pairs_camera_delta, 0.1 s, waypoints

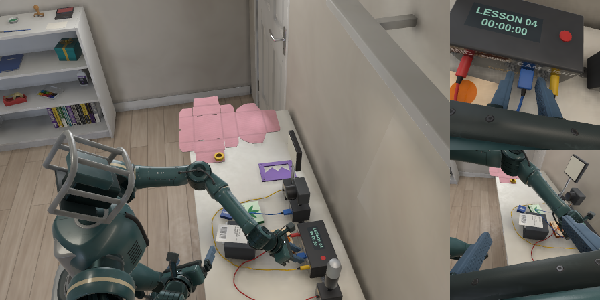R -90 307 1210, 21 -34 92, 89 -32 -32, 110. L 261 373 1481, 72 42 55, 15 69 -71, 34. Base. Camera 1342, -7 -73 -68

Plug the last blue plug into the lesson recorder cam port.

R: position x=+0 y=+0 z=+0 | L: position x=-36 y=-39 z=-30 rotation rx=-0.1 ry=-0.3 rz=-0.2 | base forward=+0 left=+0 turn_left=+0.0
